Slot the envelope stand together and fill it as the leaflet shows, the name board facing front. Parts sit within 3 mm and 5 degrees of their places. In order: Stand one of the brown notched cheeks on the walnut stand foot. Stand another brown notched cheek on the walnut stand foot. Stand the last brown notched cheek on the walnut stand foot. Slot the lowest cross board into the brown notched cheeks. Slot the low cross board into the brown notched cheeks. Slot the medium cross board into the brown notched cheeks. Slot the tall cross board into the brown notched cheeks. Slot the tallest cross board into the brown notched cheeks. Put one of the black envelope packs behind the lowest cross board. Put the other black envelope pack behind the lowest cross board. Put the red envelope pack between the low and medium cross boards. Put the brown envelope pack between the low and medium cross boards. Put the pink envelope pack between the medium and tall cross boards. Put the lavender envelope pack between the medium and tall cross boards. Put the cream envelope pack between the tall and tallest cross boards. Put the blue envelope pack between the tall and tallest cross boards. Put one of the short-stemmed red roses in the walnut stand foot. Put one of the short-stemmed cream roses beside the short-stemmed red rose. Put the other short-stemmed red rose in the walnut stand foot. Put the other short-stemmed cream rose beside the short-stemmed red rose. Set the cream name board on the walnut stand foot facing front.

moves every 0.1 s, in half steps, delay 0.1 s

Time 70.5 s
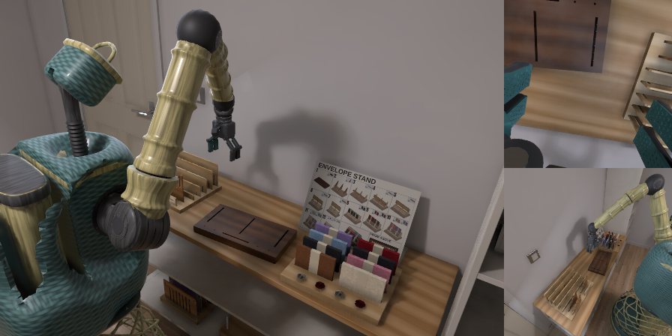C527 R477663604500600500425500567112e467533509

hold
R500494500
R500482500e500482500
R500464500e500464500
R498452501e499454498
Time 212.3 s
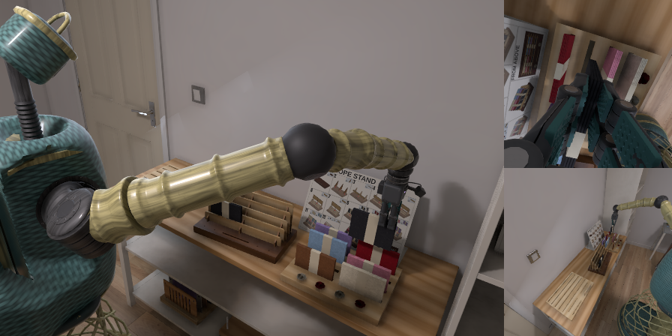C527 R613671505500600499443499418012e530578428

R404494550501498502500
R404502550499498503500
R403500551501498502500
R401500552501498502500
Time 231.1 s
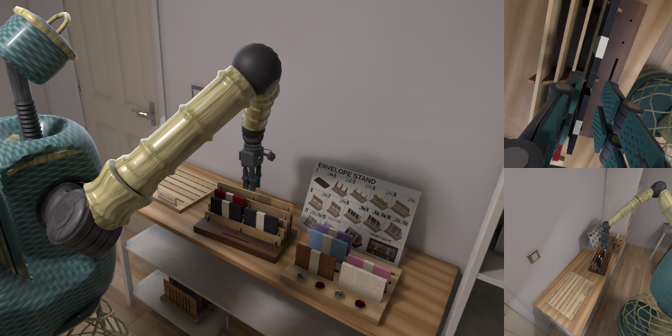C527 R508676564500600499449499414026e503546470

R578520426500504500500e534514433
R578518426e531516435
R580518425e530518434
R578518426499502498500e526520435
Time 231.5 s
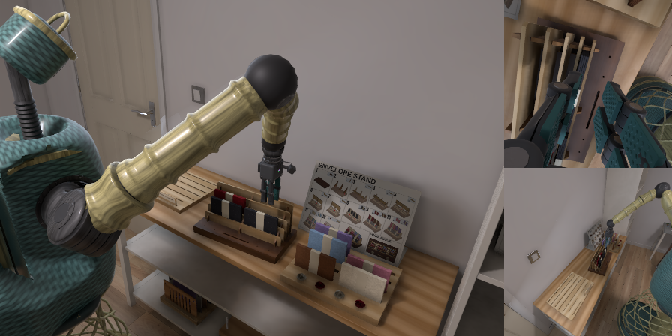C527 R525680548500600500447500415026e511550455

R576520426499504498503
R576520426
R577518428500502500500
R579518427e522528436
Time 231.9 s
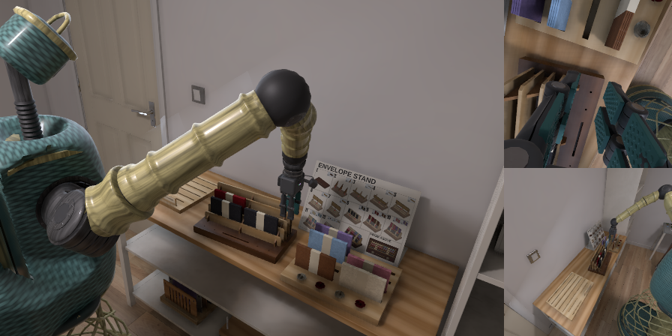C527 R541684532500600500446499416029e516554441

R578518426500502500500e521530438
R578518426e518528442
R576518426497502499500e516528446
R574520430499504498503e514532451
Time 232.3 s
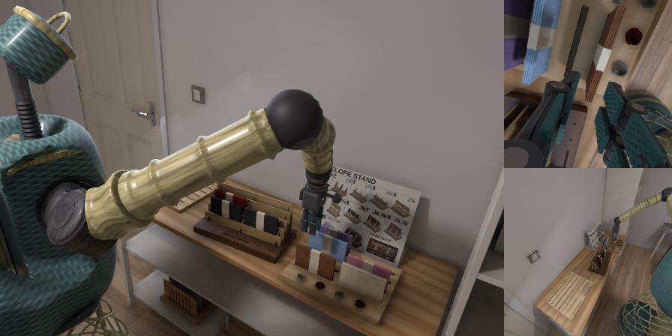C527 R558688515499600500445499417029e521560427

R561530441499502498503e515532465
R547540456499502498503
R524538478
R510528492
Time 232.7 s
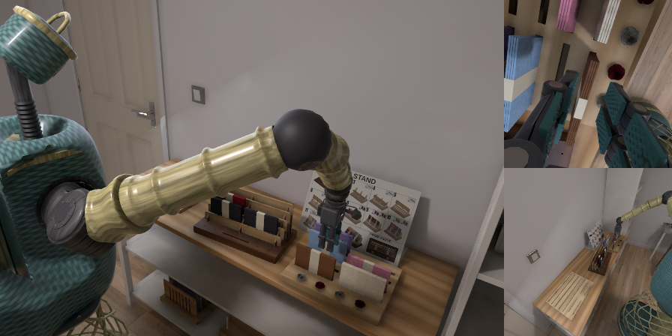C527 R571696504499600500443499418032e524567419

R499514498
hold
R498498501500500500500
R497498504
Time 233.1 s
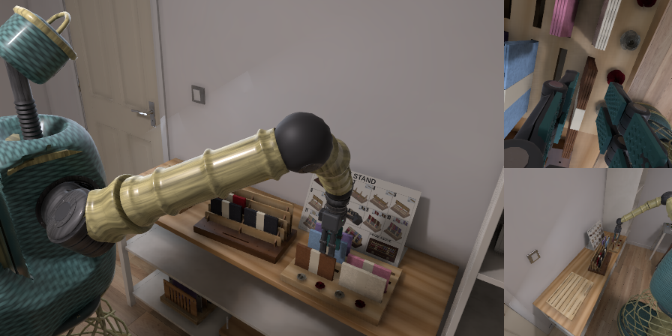C527 R571699503499600499443499418032e525569419

R497502504
R497512504
R498526501
R498540501
